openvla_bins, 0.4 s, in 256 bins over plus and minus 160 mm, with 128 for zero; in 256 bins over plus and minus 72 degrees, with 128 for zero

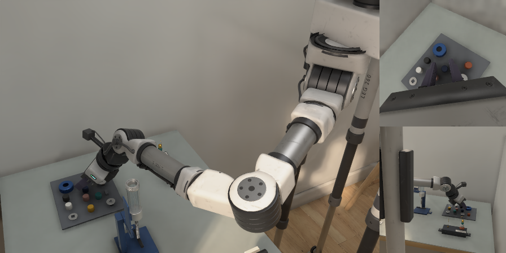R -300 154 1007, -66 52 54, 25 -52 81, 30. Base. Camera 724, 0 -84 -55

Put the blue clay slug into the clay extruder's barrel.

129 132 131 128 128 128 70 128 128 128
